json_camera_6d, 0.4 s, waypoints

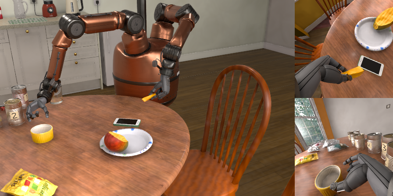R -474 86 1349, 42 74 -53, -88 21 -42, 41, tips 12 3 104, 12 76 105, 5 37 62, -8 34 55. L 23 -10 1433, -73 54 42, -52 -84 17, 1, tips 12 -29 106, 13 -48 107, 5 -36 61, -8 -34 54. Camera 665, -2 -92 -39
{"right": {"position": [-0.474, 0.086, 1.349], "rotation": [0.196, -0.643, -0.740, -0.885, 0.210, -0.416], "gripper": 0.041, "thumb": [0.012, 0.003, 0.104], "index": [0.012, 0.076, 0.105], "middle": [0.005, 0.037, 0.062], "ring": [-0.008, 0.034, 0.055]}, "left": {"position": [0.023, -0.010, 1.433], "rotation": [-0.442, 0.094, -0.892, -0.522, -0.836, 0.171], "gripper": 0.001, "thumb": [0.012, -0.029, 0.106], "index": [0.013, -0.048, 0.107], "middle": [0.005, -0.036, 0.061], "ring": [-0.008, -0.034, 0.054]}}

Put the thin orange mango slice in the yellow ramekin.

{"right": {"position": [-0.471, 0.087, 1.353], "rotation": [0.187, -0.644, -0.742, -0.888, 0.212, -0.407], "gripper": 0.043, "thumb": [0.012, 0.001, 0.104], "index": [0.013, 0.079, 0.105], "middle": [0.005, 0.037, 0.064], "ring": [-0.008, 0.034, 0.056]}, "left": {"position": [0.023, -0.010, 1.433], "rotation": [-0.442, 0.094, -0.892, -0.522, -0.836, 0.171], "gripper": 0.000, "thumb": [0.012, -0.038, 0.104], "index": [0.014, -0.041, 0.105], "middle": [0.005, -0.036, 0.061], "ring": [-0.008, -0.034, 0.054]}}
